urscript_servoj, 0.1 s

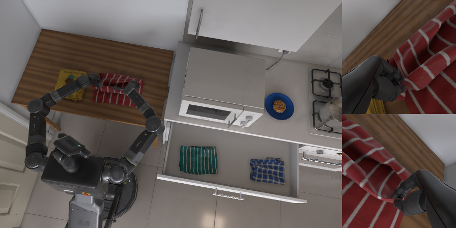R joints 110 32 -110 79 78 -56 51, 653 -165 834, -10 -1 -99, 99 6 -10, 0, tips 12 39 124, 23 49 125, 5 55 126, -10 43 56, -22 42 51. L joints 94 22 -83 73 61 -71 47, 659 84 835, -10 1 -99, -99 11 10, 0, tips 15 -40 124, 21 -53 126, 3 -52 126, -13 -47 122, -28 -49 109. Torso joints 182. Base. Camera -52 -460 2441, 34 0 -94, 14 -99 5
servoj([1.9196, 0.5519, -1.9148, 1.3775, 1.3553, -0.9776, 0.8839]) # right
rq_move(255) # right
set_thumb([0.012, 0.039, 0.124]) # right
set_index([0.023, 0.049, 0.125]) # right
set_middle([0.005, 0.055, 0.126]) # right
set_ring([-0.010, 0.043, 0.056]) # right
set_little([-0.022, 0.042, 0.051]) # right
servoj([1.6400, 0.3859, -1.4453, 1.2745, 1.0677, -1.2457, 0.8222]) # left
rq_move(255) # left
set_thumb([0.015, -0.040, 0.124]) # left
set_index([0.021, -0.053, 0.126]) # left
set_middle([0.003, -0.052, 0.126]) # left
set_ring([-0.013, -0.047, 0.122]) # left
set_little([-0.028, -0.049, 0.109]) # left
set_torso([0.182])
set_base([0.000, 0.000, 0.0000])

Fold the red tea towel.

servoj([1.9184, 0.5515, -1.9077, 1.3749, 1.3923, -1.0052, 0.8619]) # right
set_thumb([0.020, 0.076, 0.104]) # right
set_index([0.018, 0.032, 0.116]) # right
set_middle([0.005, 0.036, 0.115]) # right
set_little([-0.021, 0.041, 0.052]) # right
servoj([1.6405, 0.3852, -1.4398, 1.2723, 1.0984, -1.2742, 0.8101]) # left
set_thumb([0.020, -0.076, 0.104]) # left
set_index([0.019, -0.030, 0.115]) # left
set_middle([0.005, -0.041, 0.119]) # left
set_base([0.000, 0.000, -0.0001])
